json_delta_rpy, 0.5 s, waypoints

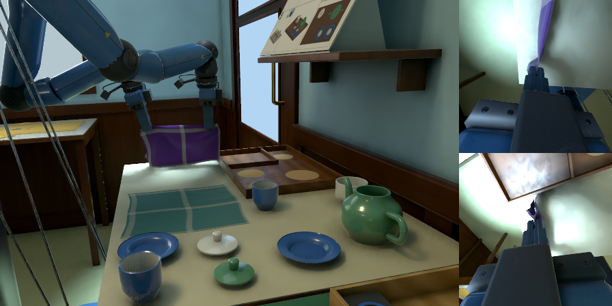R 514 197 899, 2 15 -99, -16 -98 -15, 2. L 319 228 900, 23 11 -97, -17 -97 -15, 2. Base. Camera 334 -937 1088, 20 95 -24, 98 -22 -3

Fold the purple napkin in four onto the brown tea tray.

{"right": {"position": {"x": -16.1, "y": -93.4, "z": -55.0}, "rotation": {"roll": 10.6, "pitch": -1.8, "yaw": -0.2}, "grip": 0.00}, "left": {"position": {"x": -15.9, "y": -91.9, "z": -54.8}, "rotation": {"roll": 11.0, "pitch": -0.2, "yaw": 0.4}, "grip": 0.06}, "base": {"forward": 0.1, "left": 0.1, "turn_left": 0.0}}
